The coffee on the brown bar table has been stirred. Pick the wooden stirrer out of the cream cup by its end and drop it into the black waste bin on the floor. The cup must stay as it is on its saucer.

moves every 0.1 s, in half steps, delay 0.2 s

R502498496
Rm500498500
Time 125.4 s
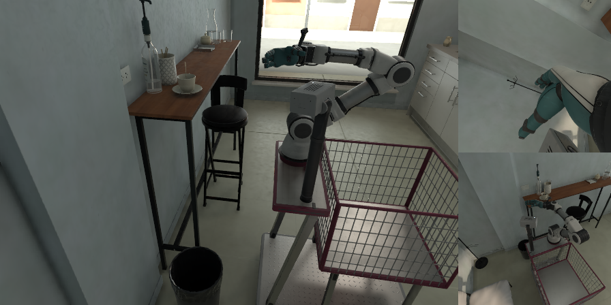C532 R547558495501482402401511497096t515488623i521606624m504606625r487607622e668583541

Ri498500500m500481499r500489501
R503498499i496500500m500456485r500458494
Ri495500500m502445462r502437467
Rm502458456r503449447
Ri498500500m502482469r502477457
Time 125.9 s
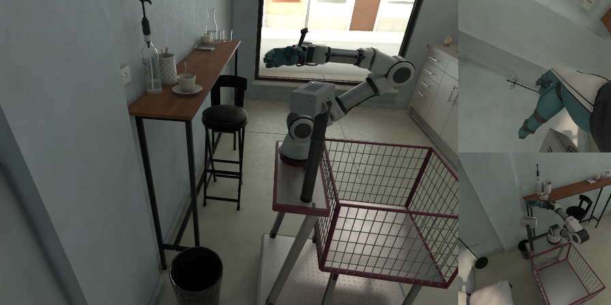C532 R547558495501482402401511497086t515488623i518605624m504573618r487578620e668583541

Rr501496479
Rm500499494r500499493
Rt500501500i500499500m500500495r500500495
R495500506504500500500t500512501i500489501
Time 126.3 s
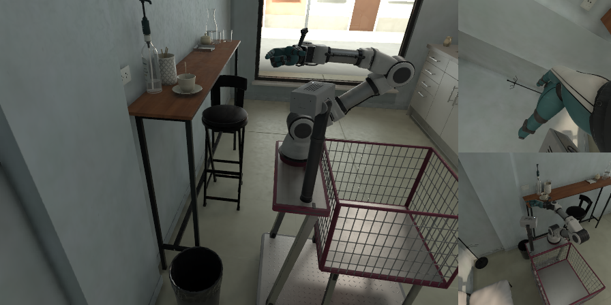C532 R547558495501482402401511497072t515488623i516605624m506544579r490540571e668583541

R484500519508502502500t500514501i500488501
R471502535513504502500t500515501i500485501
R461502550518504500500t500513500i500486500
R450504562524504501500t500513500i500487500
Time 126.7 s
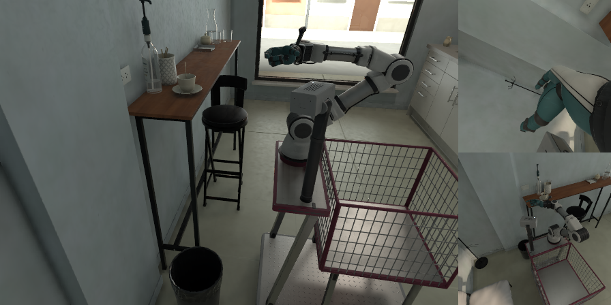C532 R544558498500486401401510499054t515500624i516594625m506544574r490540566e667581542

R441504573528504503500t500513500i500488500
R436506577530506502500t500512500i500489500
R436506577530506502500t500509500i500495500
R436504577530506502500t500502500i499496500
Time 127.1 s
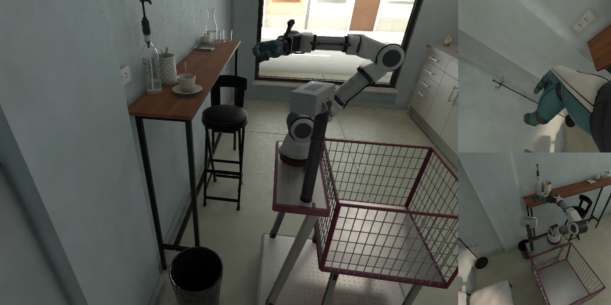C532 R532560513497504400400509504030t515515624i516578625m506544574r490540566e657570544

R435504579530506502500t500502500
R436506577528506503500t500503499i500494499r500500499
R436506577529506504500t501516496i502483496m500500497r500500497
R434506577530508502500t500506499i501493499m500500499r500500499
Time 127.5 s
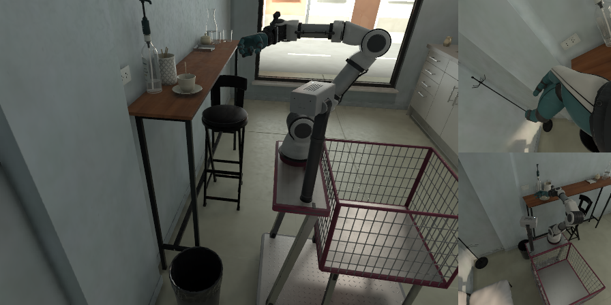C532 R518563530492526404401506510022t515521624i515573625m506544574r490540566e642558547

R437504576530508502500t499497501i499505501m500500501r500500501
R438506574529506504500t499491502
R437506576529506504500
R437506576529506501500
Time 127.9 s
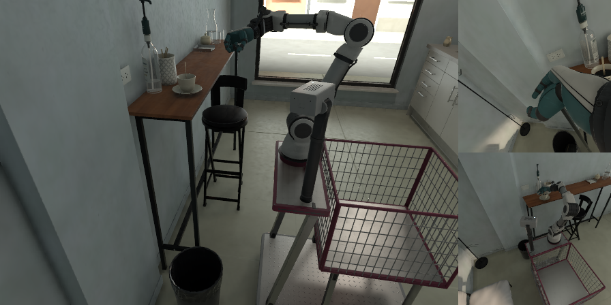C532 R501566550487549414401501516017t515524624i515569625m506544574r490540566e621548549

R435506575529506501500
R436506573529506504500
R436506573529508504500
R436506573529508504500
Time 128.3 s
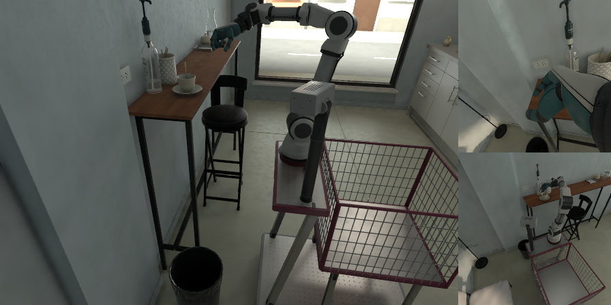C532 R487569568483566427402496519020t515522624i515571625m506544574r490540566e604542551

R438506574530506502500
R436508573530506502500
R436508573529508504500
R434512572528506503500
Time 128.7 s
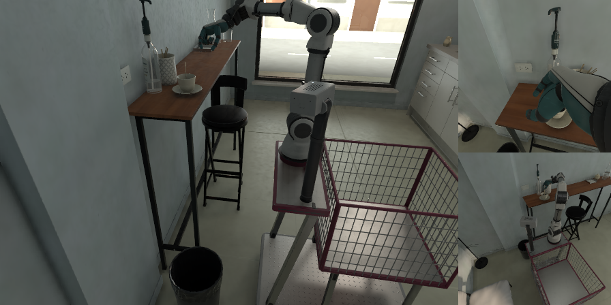C532 R475571583480579442403491522021t515522624i515571625m506544574r490540566e591541552

R435516570523506503500
R435524561517504502500
R445528546
R459532528
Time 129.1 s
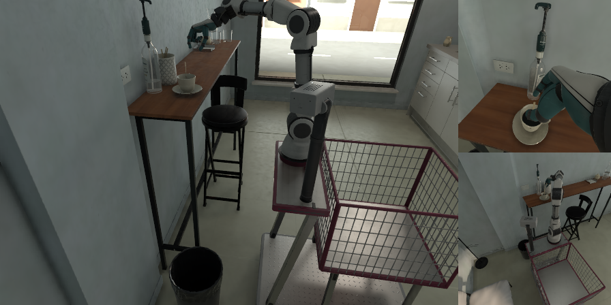C532 R458575602476588459404485523021t515522624i515572625m506544574r490540566e568542555

R476530508
R488518496
R496506496
hold
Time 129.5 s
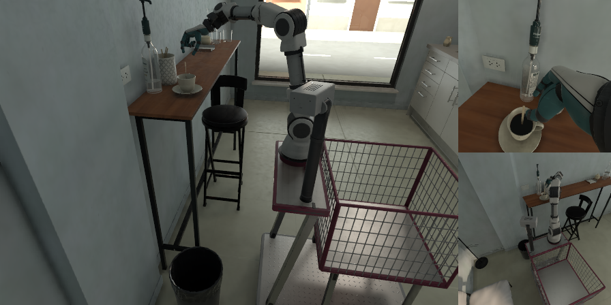C532 R452582606476588460404485524021t515522624i515572625m506544574r490540566e560543556

hold
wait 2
R504496496
R505494494
hold
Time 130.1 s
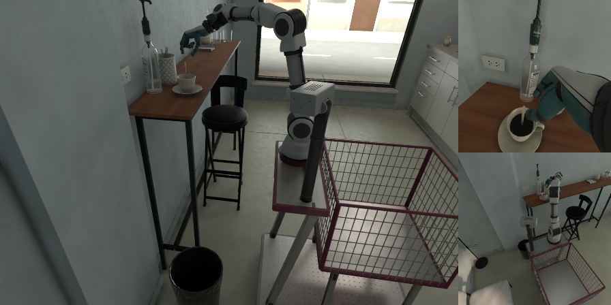C532 R451582606476588460404484524021t515522624i515572625m506544574r490540566e560543556

hold
R498506495t500503500i500498500
R496518491t501505499i501496499
R492534485t502518496i502483496m500500497r500500498
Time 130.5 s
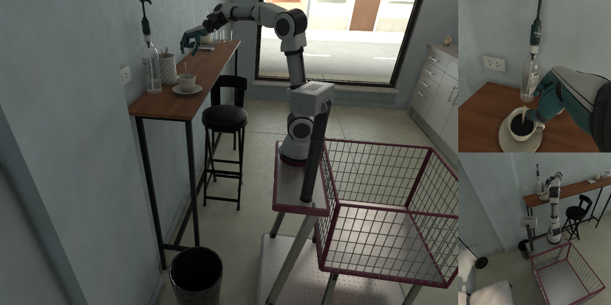C532 R452582605476588460404484524021t515522624i515571625m506544574r490540566e560543556

R488542483500502500500t501506499i501494499m500500499r500500499
R488538483t501516496i502485496m500500498r500500498
R491528487t499491502i499508502m500500502r500500501
R496518491
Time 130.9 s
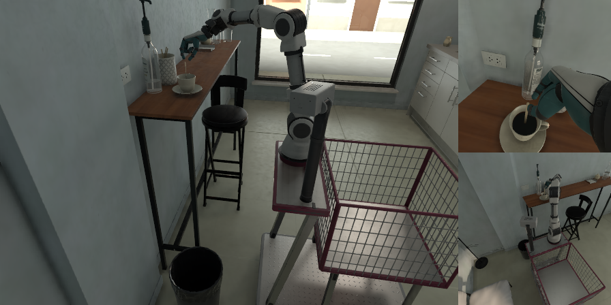C532 R449589603476588460404485524003t516534622i517560623m506544572r490540565e560543556

R499510493t499488503i498511503
R500502496
R502498496
hold
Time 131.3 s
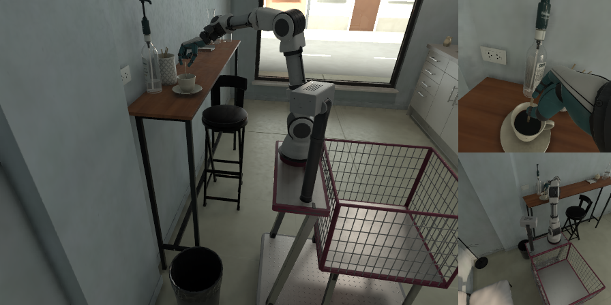C532 R448594601476588460404485524013t515527624i516567625m506544574r490540566e559543556

hold
Rt500506500i500495500
hold
Ri500495500
Rt500504500i500495500
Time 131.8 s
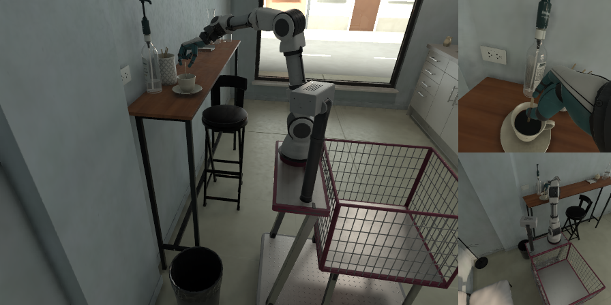C532 R448594601476588460404485525012t515528624i515566626m506544574r490540566e559543556

Rt500504500i500495500
Rt500504500i500495500
Rt500504500i501495500
Rt500505500i501495500
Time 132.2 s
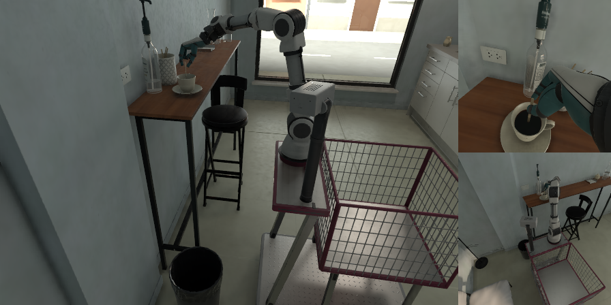C532 R448594601476588460404485525004t515533624i516561626m506544574r490540566e559543556

Ri501494500
Rt500505500i501494500
R502494496t499505500
R502484496t500501499i500497499
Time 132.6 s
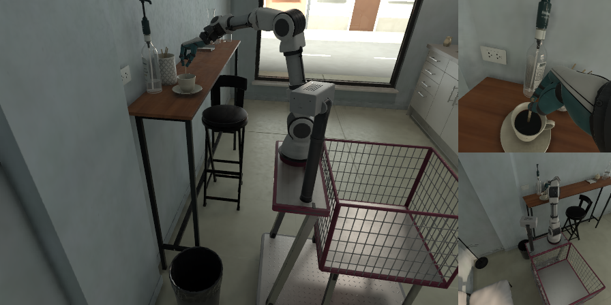C532 R448594601476588460404485525000t515538625i517554626m506544574r490540566e559543556

R502468496t500505498i500494498m500500499r500500499
R503452499t502510496i501491497m500500497r500500497
R504438497i501494497
R502422492t502514496i502492497m500500497r500500497
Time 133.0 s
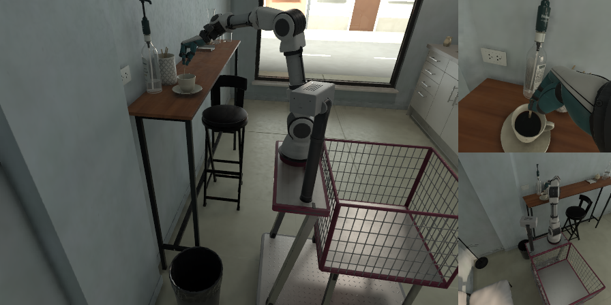C532 R448591601476588460404485525000t515537625i517551625m506544574r490540566e559543556

R502412487t501512497i501492497m500500497r500500497
R504420484m500500497
R505436482t502512496m500500497r500500497
R503462486
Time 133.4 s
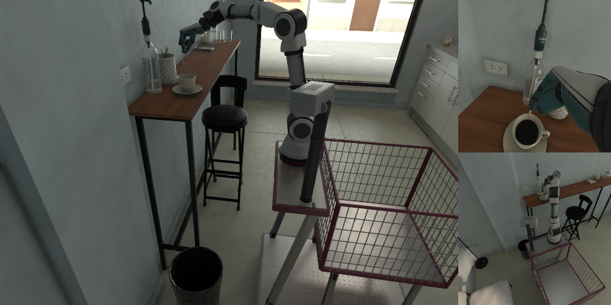C532 R448574600476588460404485525000t515538625i517549625m506544570r490540561e560543555

Ri501494498m500500497r500501497
hold
Rm500500497r500501498
R503498495
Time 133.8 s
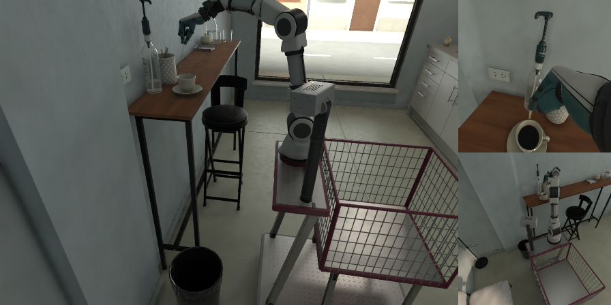C532 R448568598476588460404485525000t515538625i517549625m506544567r490540559e561543555

R502496474
R501496449m500501498r500501499
R500496424
R501496411
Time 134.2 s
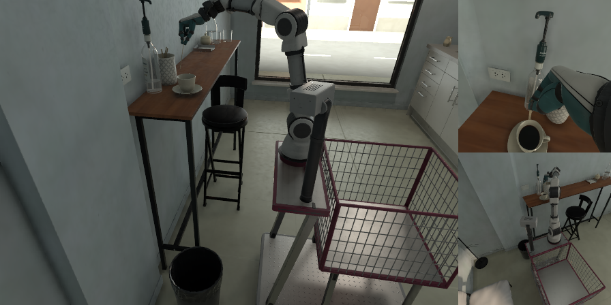C532 R448568597476588460404485525000t515538625i517550625m506544564r490541557e562543555

R502496395501498498500
R502496386
R500496386
R500496386500498500500
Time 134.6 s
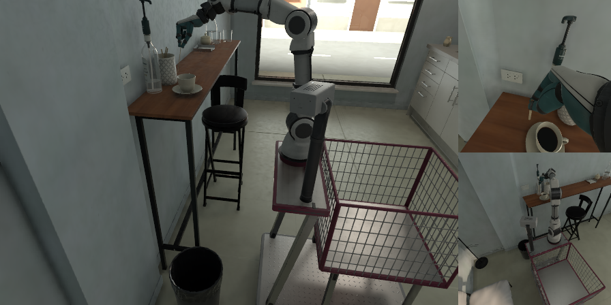C532 R448568579476589460404485524000t515538625i517550625m506545563r490542556e571541552

R500498386498498499500t503513496r500501500
R502496386499498497500
R501496388
R501498388500498500500
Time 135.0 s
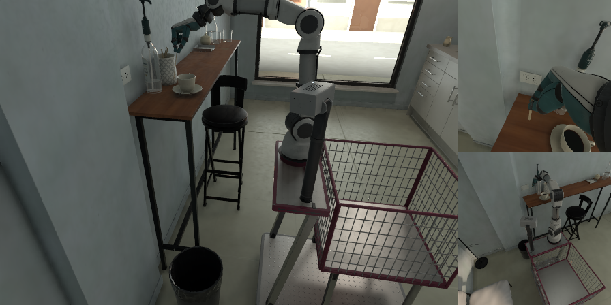C532 R447568555477589460404486523000t515538625i517550625m506545563r490543556e578540550

R502500386
R501502388498498499500
R501510388
R502518391
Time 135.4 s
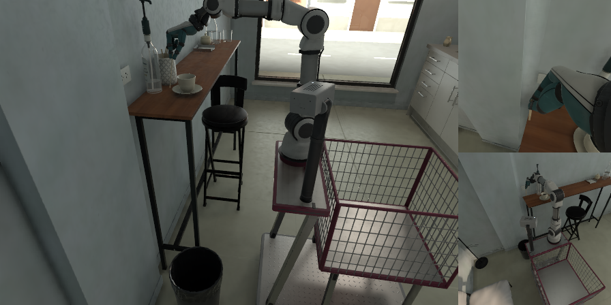C532 R447569528479589459403487522000t515539625i517550625m506545563r490543556e579540548

R502526391501498498500
R502534394
R502546398498498499500
R503556405
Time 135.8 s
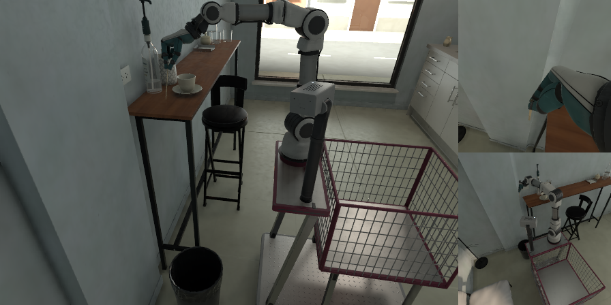C532 R446574505480589459403488521000t515539625i517550625m506545563r490543556e576541545

R503568414498498499500
R505576424
R505586437501498498500
R507594447
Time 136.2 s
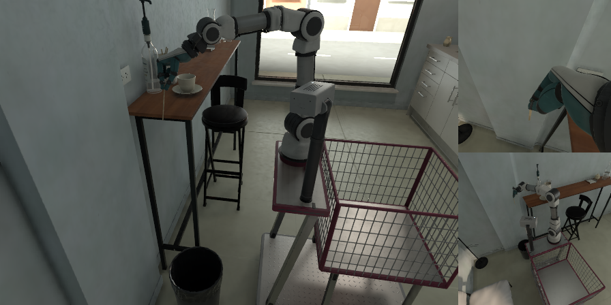C532 R446587485481589458403489520000t515539625i517550625m506545563r490543556e571541542

R507600459
R507604468498498499500
R506606479
R507606486
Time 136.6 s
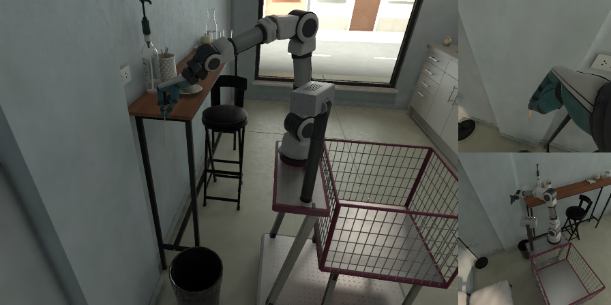C532 R447605476482589458402490519000t515539625i517550625m506545563r490543556e566542538

R506606492501498498500
R506608496
R506594501498500499500
R507584499498500499500
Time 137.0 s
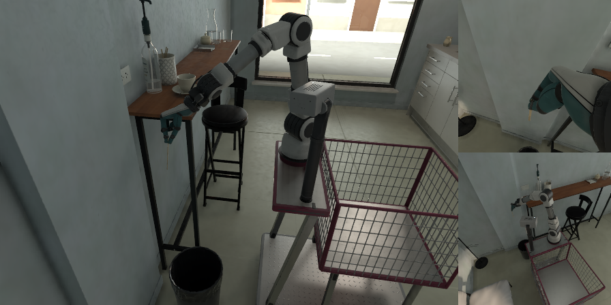C532 R448629472484589458402491518000t515539625i517550625m506545563r490543556e559544532

R506578501e501530397
R505586503500500500500e493540391
R504600506500500500500e485556380
R507604504501498498500e474562393
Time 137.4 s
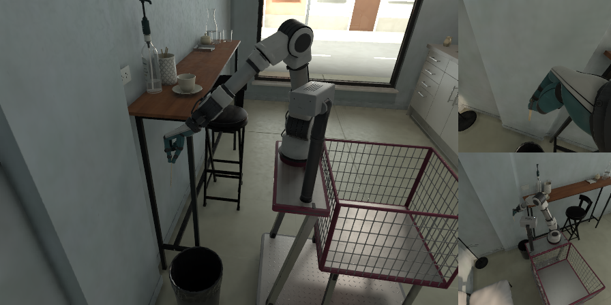C532 R449651472485589457402492517000t515539625i517550625m506545563r490543556e557551508

R507606504e458560420
R507606504e446556443
R505608503500500500500e440562450
R507606504498498499500e437562457
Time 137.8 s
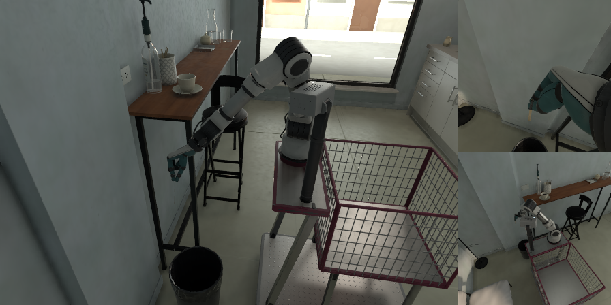C532 R450674473487589457402493516000t515539625i517550625m506545563r490543556e549564490

R507608504e432566466
R507608504e429568473
R507608504e435576469
R507610504501500498500e445588459
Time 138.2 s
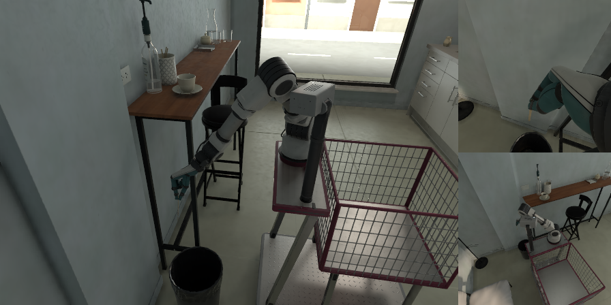C532 R451698474487589456401494515000t515539625i517550625m506545563r490543556e535578482

R507610504e454598454
R507604504e462602456
R507608504e464608460
R505606503e468608466
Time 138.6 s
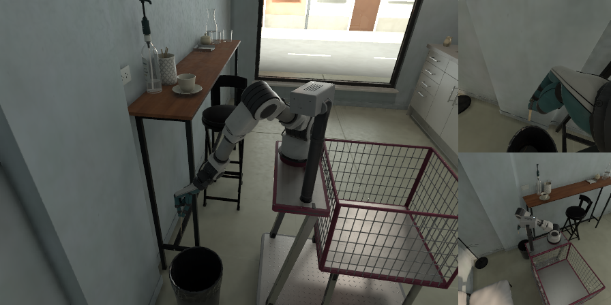C532 R452722474488589456401494515000t515539625i517550625m506545563r490543556e524598473

R507610504e470612471
R507606504e476610477
R507606504e480610481
R507606504e484610487
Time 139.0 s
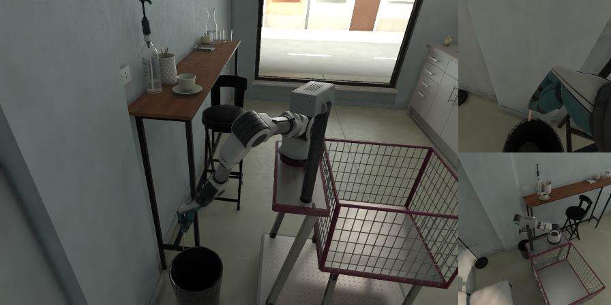C532 R453746475488589456401495515000t515539625i517550625m506545563r490543556e518621466

R507608504e488610494
R507606504e489610499
R507606504e494608504
R505604503e498606508
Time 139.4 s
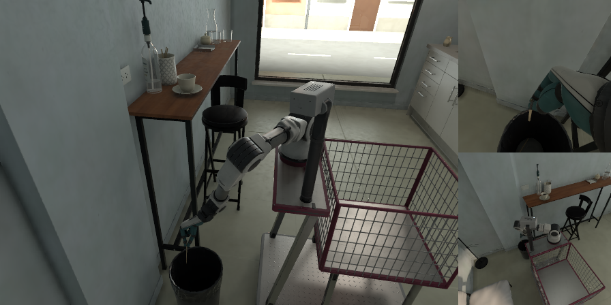C532 R454770475488589456401495515000t515539625i517550625m506545563r490543556e515645465

R507606504e501606512
R507594504e503594515
R505582503e505582516
R504560502e504562513
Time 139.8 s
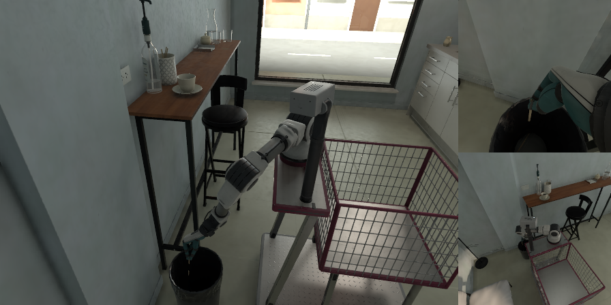C532 R456793476488589456401495515000t515539625i517550625m506545563r490543556e515666467

R504540502
R502520501
hold
hold
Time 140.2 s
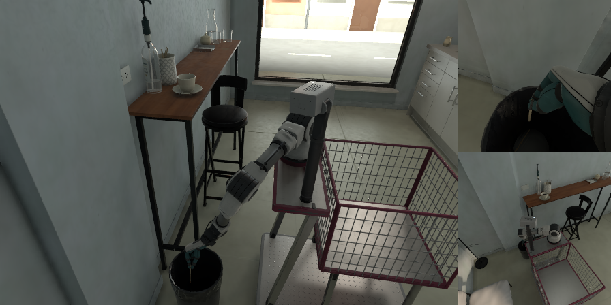C532 R456805476488589456401494515000t515539625i517550625m506545563r490543556e516675469

hold
hold
R502498501
R500498504
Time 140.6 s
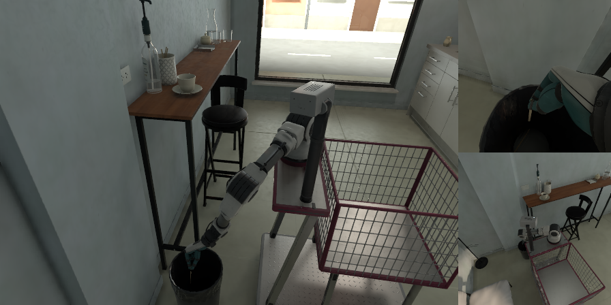C532 R456806476488589456401494515000t515539625i517550625m506545563r490543556e516676470

hold
hold
R500496500t502512496
Rt501506498i500497499
